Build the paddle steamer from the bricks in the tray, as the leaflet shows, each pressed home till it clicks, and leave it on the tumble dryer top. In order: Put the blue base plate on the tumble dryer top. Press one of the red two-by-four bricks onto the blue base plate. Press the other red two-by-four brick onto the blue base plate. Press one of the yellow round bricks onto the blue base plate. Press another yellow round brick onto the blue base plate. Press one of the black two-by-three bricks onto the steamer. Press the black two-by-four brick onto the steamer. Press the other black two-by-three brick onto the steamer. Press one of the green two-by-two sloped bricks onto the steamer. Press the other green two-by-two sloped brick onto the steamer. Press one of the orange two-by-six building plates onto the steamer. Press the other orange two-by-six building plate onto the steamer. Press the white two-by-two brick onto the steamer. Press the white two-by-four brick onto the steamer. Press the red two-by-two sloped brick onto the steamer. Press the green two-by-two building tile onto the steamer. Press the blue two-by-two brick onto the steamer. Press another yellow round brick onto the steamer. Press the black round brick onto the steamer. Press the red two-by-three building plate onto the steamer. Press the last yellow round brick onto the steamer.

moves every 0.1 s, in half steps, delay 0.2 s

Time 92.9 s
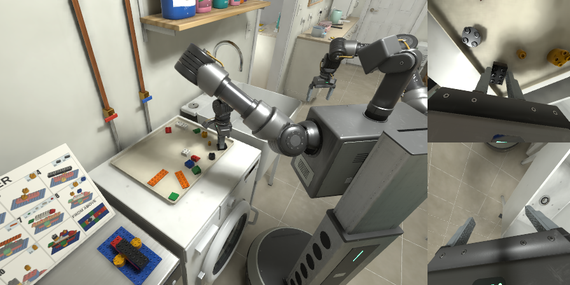C540 R652652533500600500401500486110e700571495 L514679460500600500478500598032e487567424

hold
hold
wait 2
L500464500
L495434493500498500500
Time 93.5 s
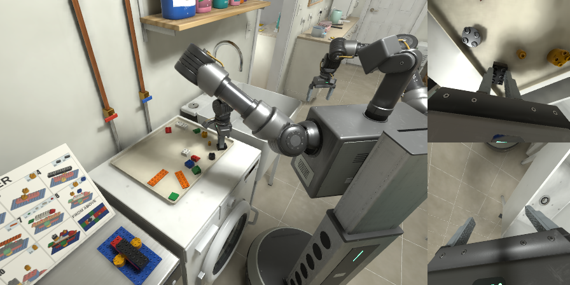C540 R652652533500600500401500486110e700571495 L514679460500600500478500598024e487567424

L472434457500478500500
L446460420500458500500
L432482400500448500500
L429494397498446501500
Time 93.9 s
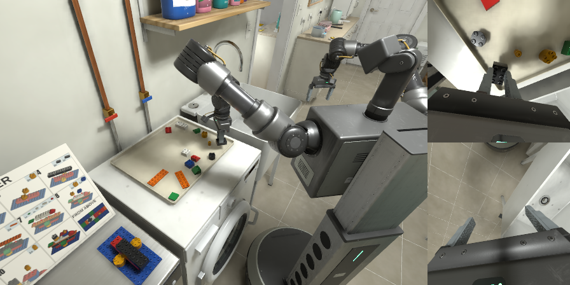C540 R652652533500600500401500486110e700571495 L511669458500600500473500596024e486562414

L429498399498444501500e489528371
L434498399496444501500e507512379
L432496394496444501500e528492383
L425496388498442501500e544480390
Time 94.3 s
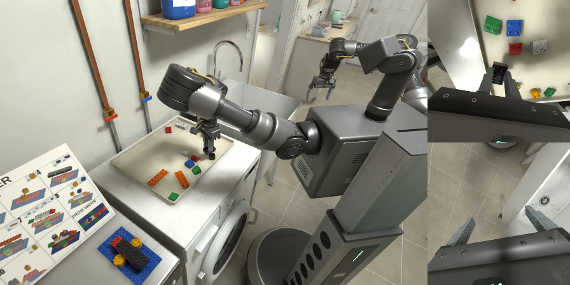C540 R651652533500600500401500486110e700571495 L497666437501600501438500579024e480569384

L422496387500440500500
L422496387498438501500
L422496387498438501500
L423494389498440501500
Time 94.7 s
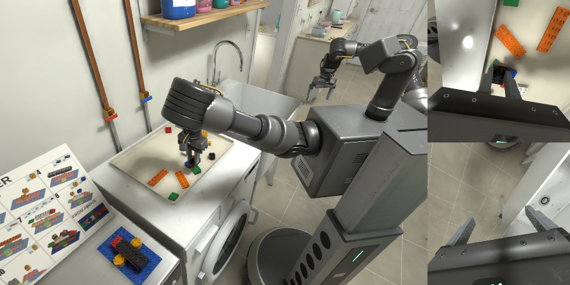C540 R652652533500600500401500486110e700571495 L482665415501600501412500547024e487566361

L423494389498440501500
L424494391498440501500
L424496391498440501500
L424496391499440503500
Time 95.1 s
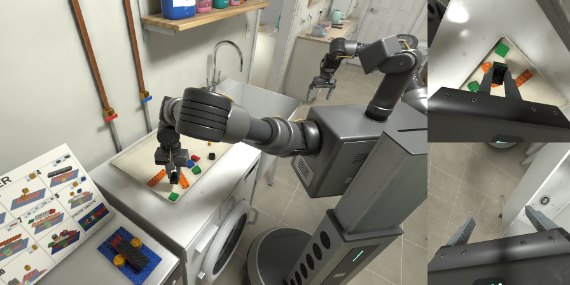C540 R652652533500600500401500486110e700571495 L467665395501600500401501510024e496564347

L423494389499440503500
L424494391498440501500
L425496394498442501500
L427496398498444501500
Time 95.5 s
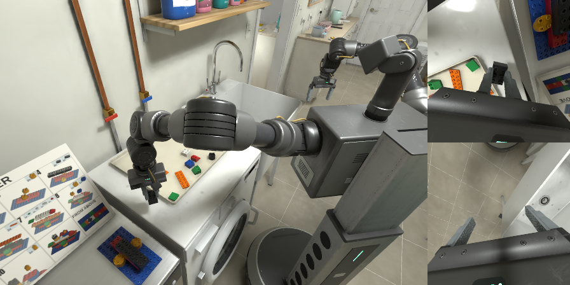C540 R652652533500600500401500486110e700571495 L451664371500600500406500466024e499566341

L436498409498450501500
L445498423498458501500
L461504445498470501500
L476514467498480501500
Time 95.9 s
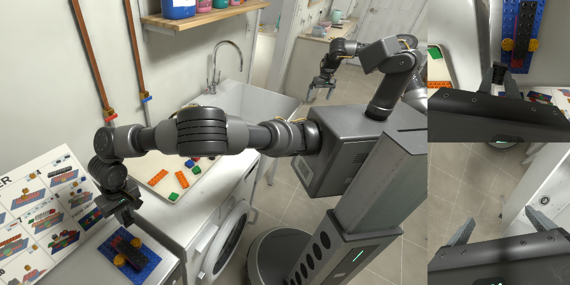C540 R652652533500600500401500486110e700571495 L435663349501600500428501431024e494572342

L487516484
L493510494501496502500
hold
L501500502500500500500
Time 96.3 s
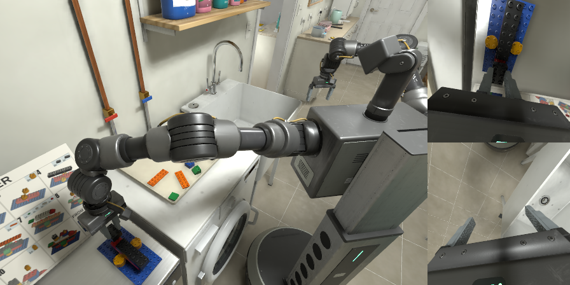C540 R652652533500600500401500486110e700571495 L428665338500600500443500418024e489577345

hold
hold
hold
hold
